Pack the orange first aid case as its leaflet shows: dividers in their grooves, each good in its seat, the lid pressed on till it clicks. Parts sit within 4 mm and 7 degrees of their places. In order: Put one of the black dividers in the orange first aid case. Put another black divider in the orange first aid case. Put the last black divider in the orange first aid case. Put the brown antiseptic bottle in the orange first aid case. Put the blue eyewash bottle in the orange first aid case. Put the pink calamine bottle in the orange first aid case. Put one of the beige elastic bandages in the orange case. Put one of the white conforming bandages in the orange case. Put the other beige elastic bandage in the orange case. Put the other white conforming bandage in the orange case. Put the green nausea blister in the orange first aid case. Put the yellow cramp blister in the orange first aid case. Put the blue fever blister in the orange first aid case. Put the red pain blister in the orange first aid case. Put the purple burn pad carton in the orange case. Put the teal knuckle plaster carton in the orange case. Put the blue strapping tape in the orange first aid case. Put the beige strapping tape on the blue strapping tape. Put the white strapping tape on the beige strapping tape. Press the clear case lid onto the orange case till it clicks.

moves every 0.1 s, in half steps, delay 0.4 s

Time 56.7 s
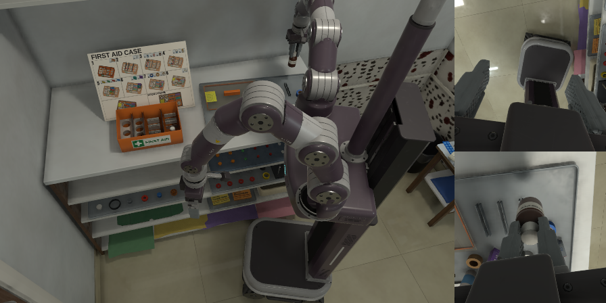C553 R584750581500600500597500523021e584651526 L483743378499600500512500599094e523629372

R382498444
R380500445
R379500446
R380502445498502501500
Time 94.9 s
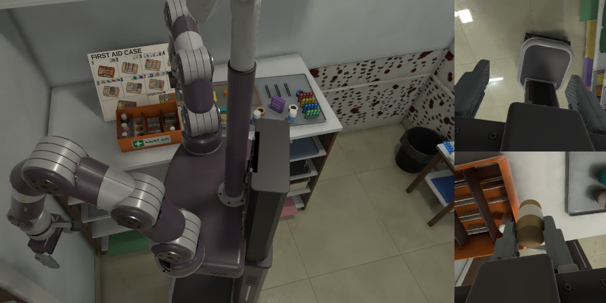C553 R458751506501600501598499522032e470636469 L387743339499600500511500599094e427629333

R385508497
R398508496
R423506498
R449502498
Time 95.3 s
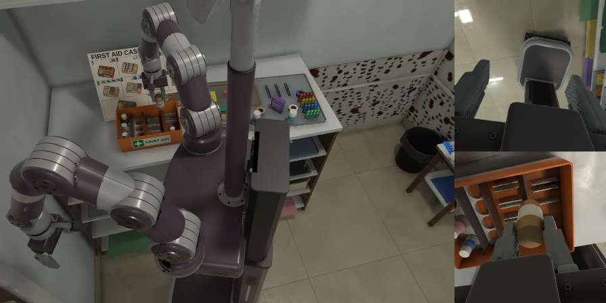C553 R432752506501600500598499522032e455642469 L386743339499600500511500599094e427629333

R477500497
hold
hold
hold
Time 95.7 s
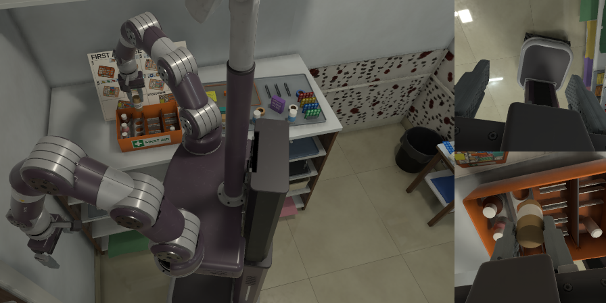C553 R410754506501600500598499522032e443649468 L386743339499600500511500599094e427629333

R502506499
R502518499
R504536498
R504552498
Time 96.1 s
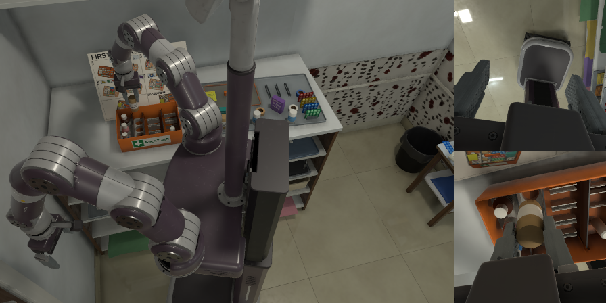C553 R407754505500600500598500522032e442650468 L387743339499600500511500599094e427629333

R502558499
R501558497
R501546497
R503532497
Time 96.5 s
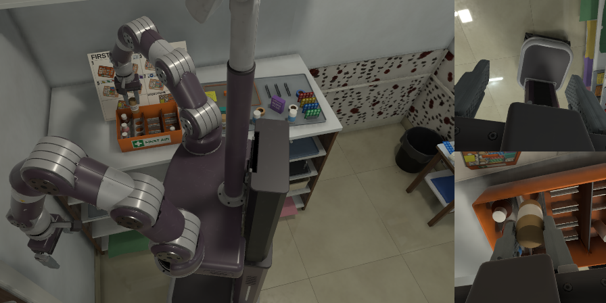C553 R407759505500600500598500522032e441653469 L386743339500600500511500599094e427629333

R503516497
hold
hold
hold
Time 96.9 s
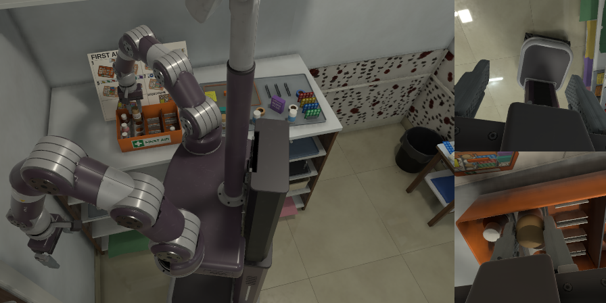C553 R407771506500600500598500522032e438662472 L386743339499600500511500599094e427629333

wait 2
R502502499500498500500
R502506499
R501508497
R501508497
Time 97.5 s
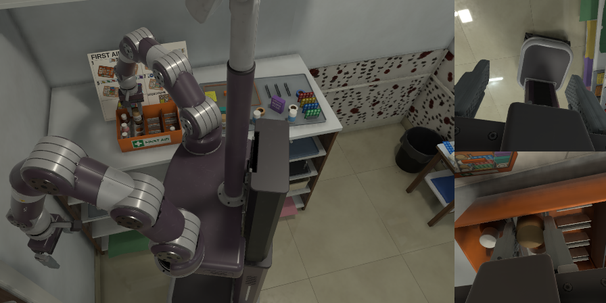C553 R407774505500600500598500522032e438663472 L386743339500600500511500599094e427629333

R501508497501500502500
R502510499
R504510498
R501506497
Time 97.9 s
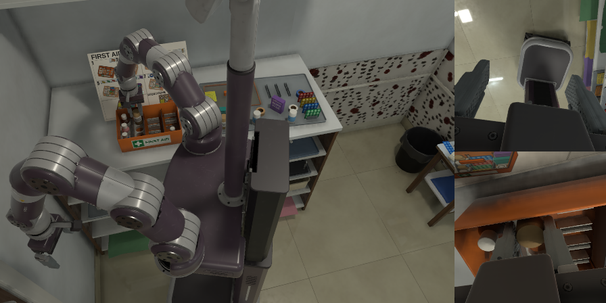C553 R407776505500600500597500523032e437665473 L386743339499600500511500599094e427629333

R501502497
hold
hold
R501500497500500500510
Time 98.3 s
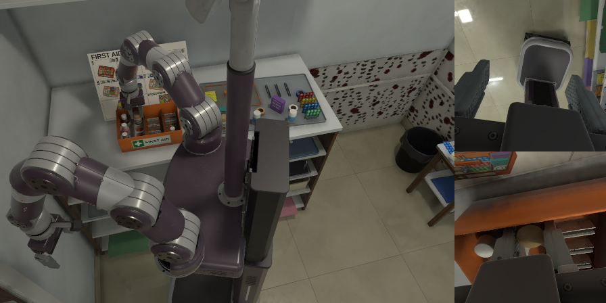C553 R407778506499600500597501523032e437667473 L386743339499600500511500599094e427629333

R501500497500500500508
hold
hold
hold
hold
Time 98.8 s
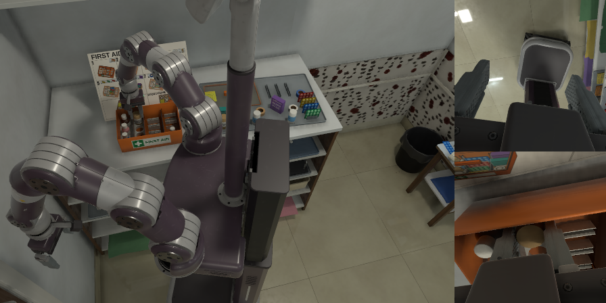C553 R407778505499600500597501523043e437667473 L387743339500600500511500599094e427629333

R502496499
hold
R502496499
hold
R504496498
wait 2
R501482497
R501466497
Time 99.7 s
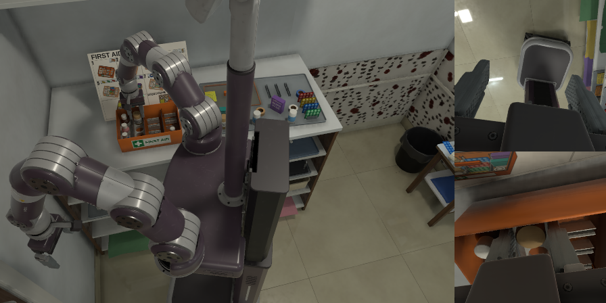C553 R407778506499600500597501523040e437667473 L386743339500600500511500599094e427629333

R501452497
R506446498500500500516
R530444498
R563452499
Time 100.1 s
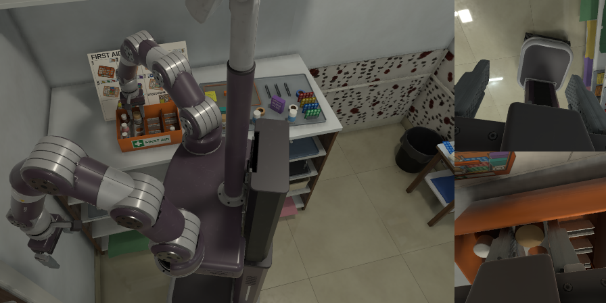C553 R407777506499600500597501523040e437666473 L386743339500600500511500599094e427629333

R595472498
R619490499
R632498498
R632498498
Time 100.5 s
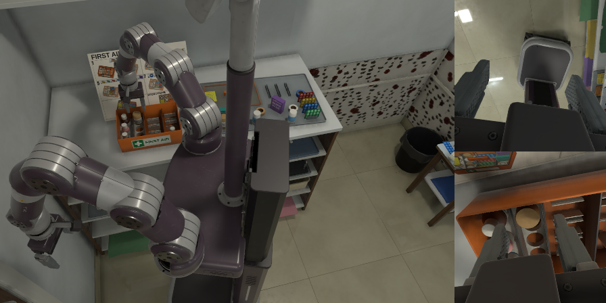C553 R409766506499600501597501523056e441657471 L386743339500600500511500599094e427629333

R631500496
R629500497
R632500498
R629500497
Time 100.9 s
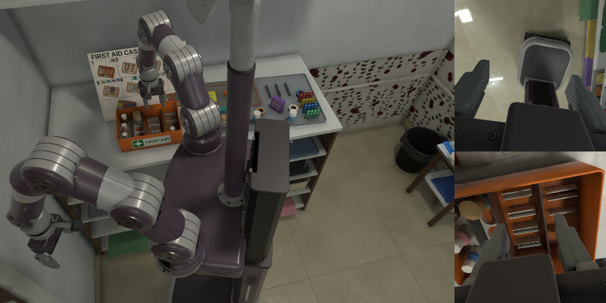C553 R433763506498600501597501523056e454648473 L387743339500600500511500599094e427629333

R629500497499500498500
R632500498
R632500498
R630502499
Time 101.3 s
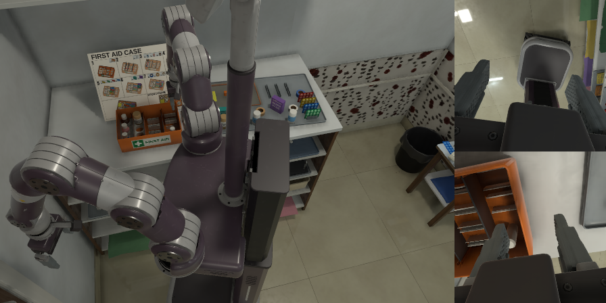C553 R457763506498600501597501523056e470644475 L387743339500600500511500599094e427629333

R628504499
R633506500
R630508499
R627508497
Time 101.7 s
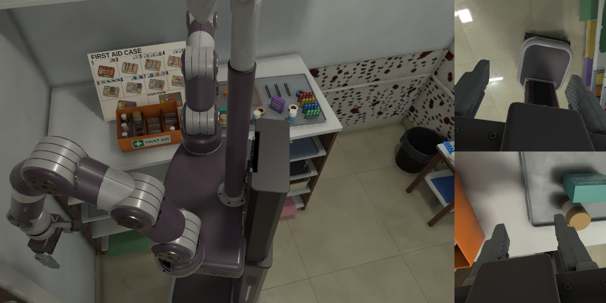C553 R488763506498600500597502523056e488644476 L387743339500600500511500599094e427629333

R623508497
R610508498
R584506499
R556504498
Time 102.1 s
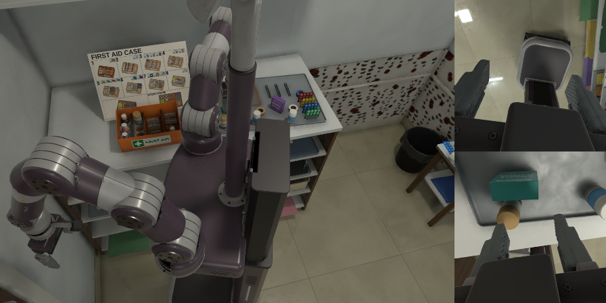C553 R516765507498600500597501523056e506646476 L387743339500600500511500599094e427629333

R528500499
hold
hold
hold
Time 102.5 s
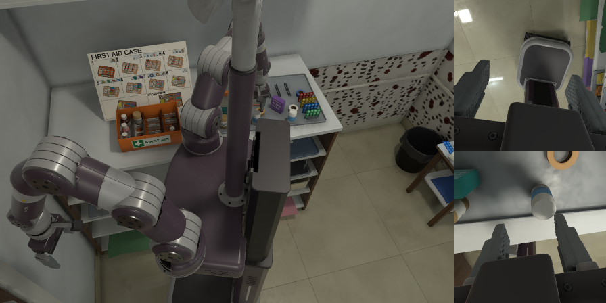C553 R539766507499600500597501523056e519651474 L387743339499600500511500599094e427629333

hold
hold
R499500498
hold
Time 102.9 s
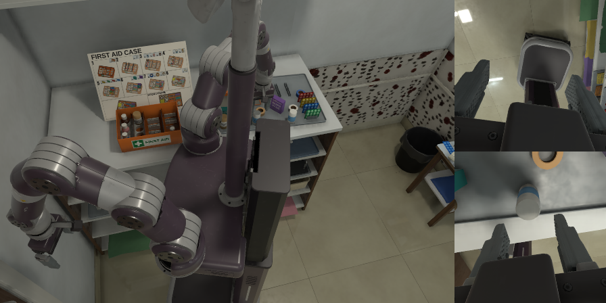C553 R542767507500600500597500523056e521652474 L387743339499600500511500599094e427629333

R498500496
hold
hold
hold
R498508505
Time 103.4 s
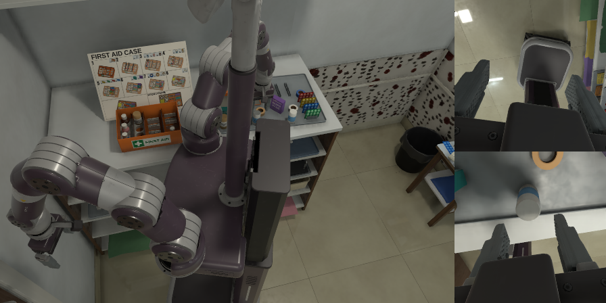C553 R542767507500600500597500523056e521652474 L387743339499600500511500599094e427629333

R497518512
R497526512
R499530507
R499530503
R500526500
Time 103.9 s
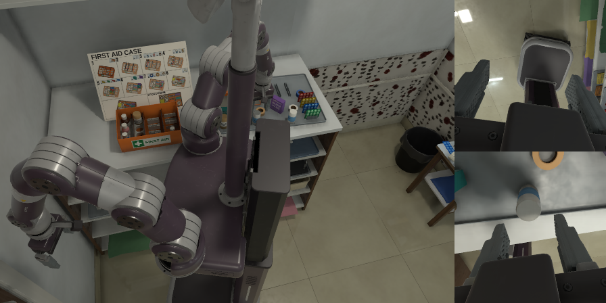C553 R542768507500600500597500523056e521653475 L387743339499600500511500599094e427629333

R499522498
R499514498
R498508496
hold
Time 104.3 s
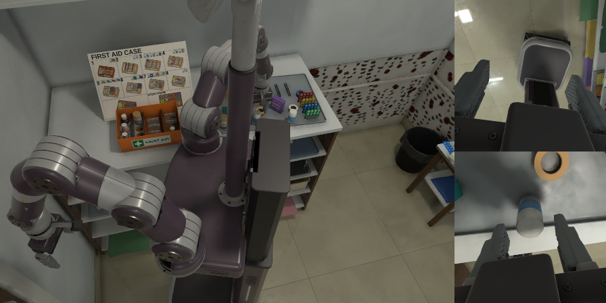C553 R542774510500600500597500523056e522659477 L387743339499600500511500599094e427629333

hold
R500498500500500500466
hold
hold
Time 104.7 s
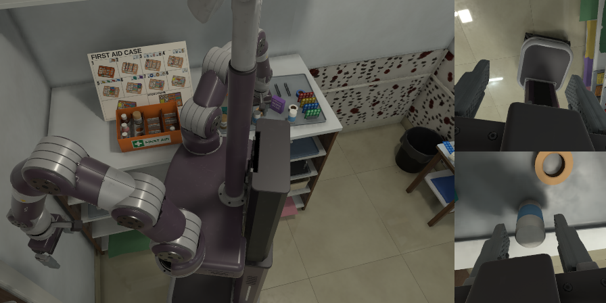C553 R542778509500600500597500523056e522662478 L387743339499600500511500599094e427629333

hold
hold
R499498498500500500491
hold
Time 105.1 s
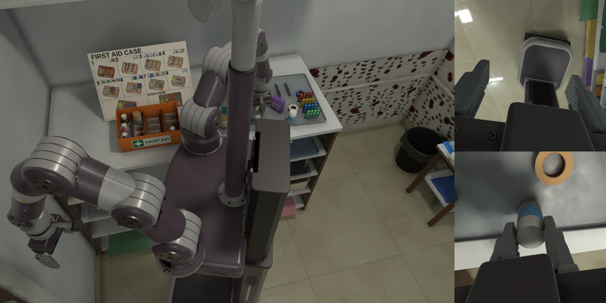C553 R542778510500600500597500523032e522662479 L387743339499600500511500599094e427629333

hold
R501474497
R501450497
R499432498
R499424498
R499422498
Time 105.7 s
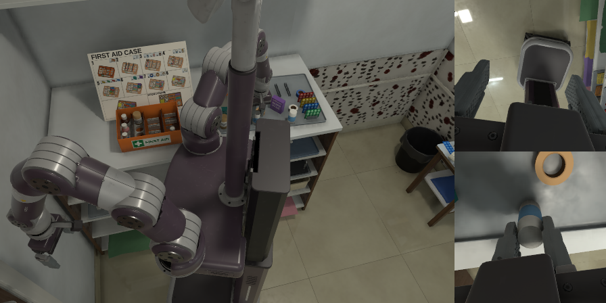C553 R541778509500600500597500523030e522662479 L387743339499600500511500599094e427629333

R496422500
R471432497
R440450493
R408470489
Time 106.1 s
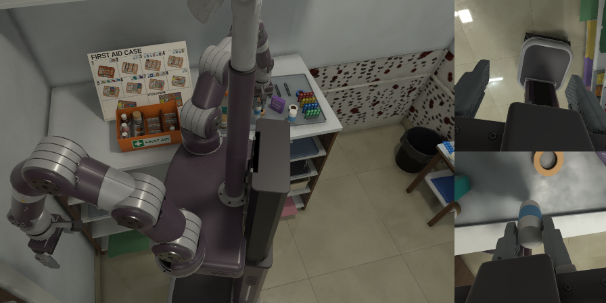C553 R541763509500600500597500523030e520652475 L387743339499600500511500599094e427629333

R383488485
R376498484
R376500484
R374500485
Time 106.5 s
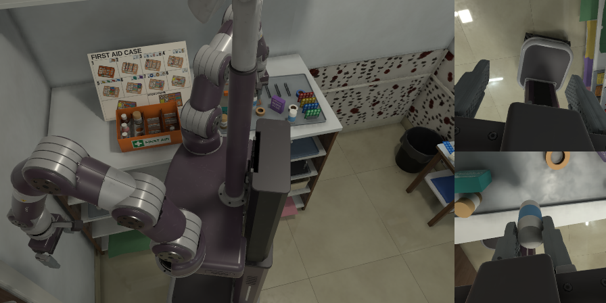C553 R533751509501600500597499523030e514641470 L387743339499600500511500599094e427629333

R374500485
R376498486
R374500485
R374500487
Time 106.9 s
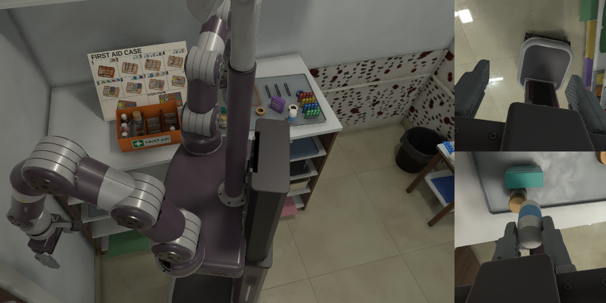C553 R506751506501600500597499523030e499636469 L387743339499600500511500599094e427629333

R374500485501500502500
R374502485
R376504486
R375504488
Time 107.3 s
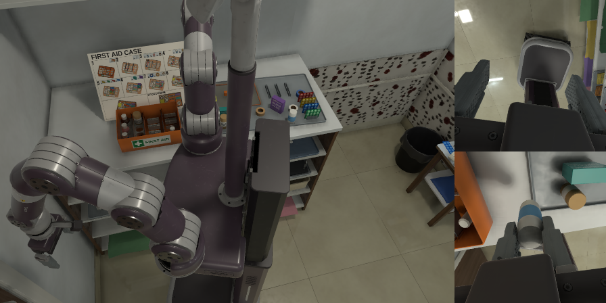C553 R479751503501600500597499523030e484634468 L387743339499600500511500599094e427629333

R376504486
R374506487
R374508487
R382508488
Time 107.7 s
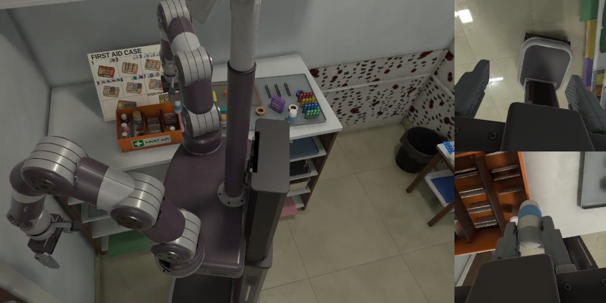C553 R452752500501600500597499523030e468635466 L386743339499600500511500599094e427629333

R394508487
R420504491502500504500
R447502492
R476500495
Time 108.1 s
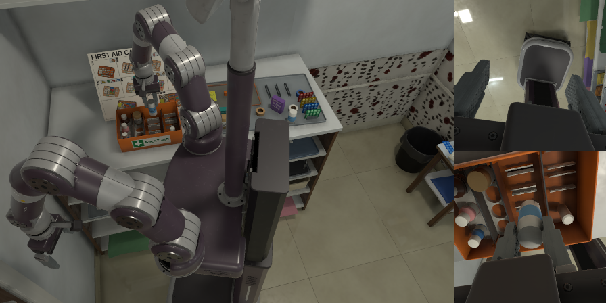C553 R425753498501600500597499522030e453640465 L386743339499600500511500599094e427629333

hold
R499498498
hold
hold
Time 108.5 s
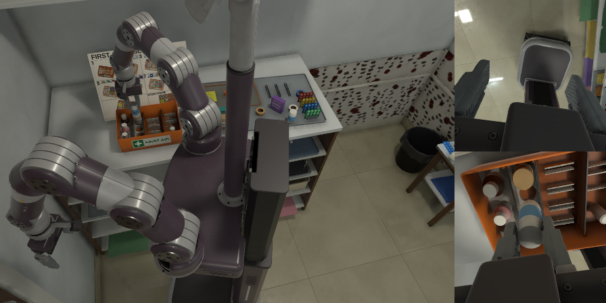C553 R409754496500600501597500522030e443645463 L386743339499600500511500599094e427629333

R502506499
R504518498
R504536498
R504552498500500500500
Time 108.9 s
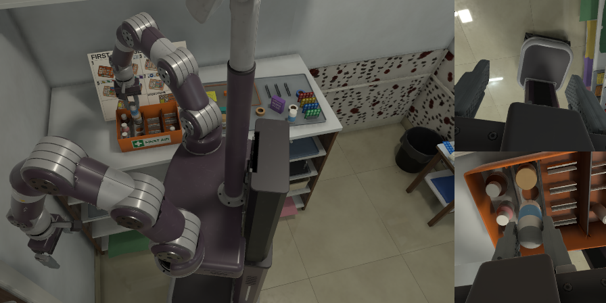C553 R409754496499600501597501522030e442645463 L387743339499600500511500599094e427629333

R504560498
R502558499
R501546497
R501532497
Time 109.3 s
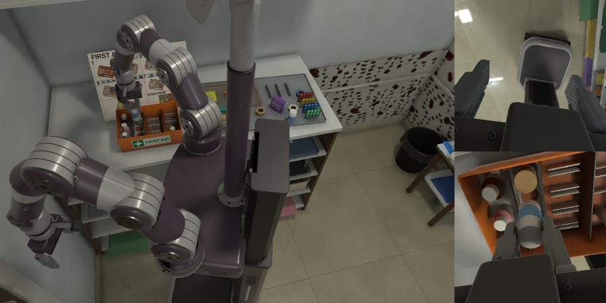C553 R409760496500600500597500522030e441648464 L387743339499600500511500599094e427629333

R503514497
hold
hold
R502498499
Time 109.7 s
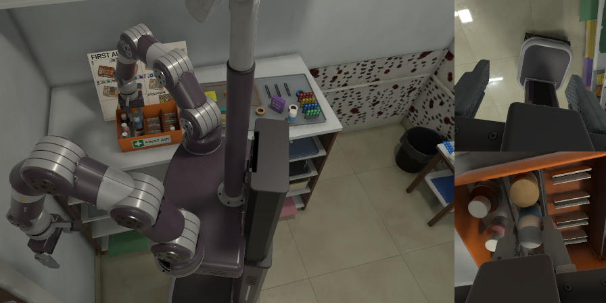C553 R409772496500600500597500522030e438658468 L386743339499600500511500599094e427629333

hold
R501502497
R501508497
R501510497
R503508497
